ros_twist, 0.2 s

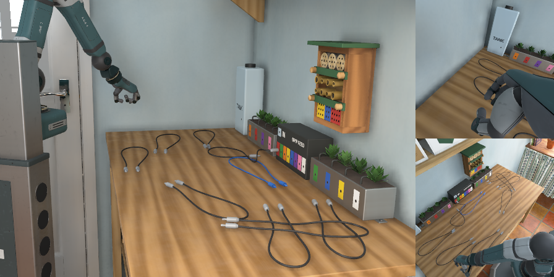R 476 -171 157, 36 29 -89, 48 -87 -9, 11, tips 18 29 106, 18 65 107, 6 44 74. Base. Camera -1402 -1002 479, 94 24 -22, 25 -97 2

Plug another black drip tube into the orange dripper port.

twist: {linear: {x: -0.001, y: -0.002, z: -0.003}, angular: {x: 0.00, y: 0.00, z: 0.00}}
gripper: {position: 0.011}
thumb: {thumb_x: 0.000, thumb_y: 0.000, thumb_z: 0.000}
index: {index_x: 0.000, index_y: 0.000, index_z: 0.000}
middle: {middle_x: 0.000, middle_y: 0.000, middle_z: 0.000}
cmd_vel: {linear: {x: 0.046, y: -0.001}, angular: {z: -0.31}}
